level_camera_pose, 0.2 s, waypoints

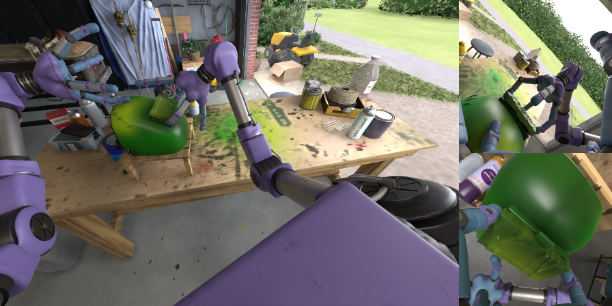R -221 365 578, -73 68 -5, 7 0 -100, 127, tips 0 -76 179, 138 0 163, 0 70 179, -138 0 164. L -381 213 573, 83 3 56, 3 -100 1, 195, tips 0 110 179, 146 0 158, 0 -105 181, -146 0 158. Camera 630, 0 72 69, 100 0 0
R445591394427568495507500400127t500500500i500500500m500500500r500500500 L405553393583503556503400501195t500500500i500500500m500500500r500500500

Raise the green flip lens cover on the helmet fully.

R445591395427568495507500400111t500513499i492500505m500478497r508500505 L405555393583504556503400502195t500499501i499500500m498473486r500500499
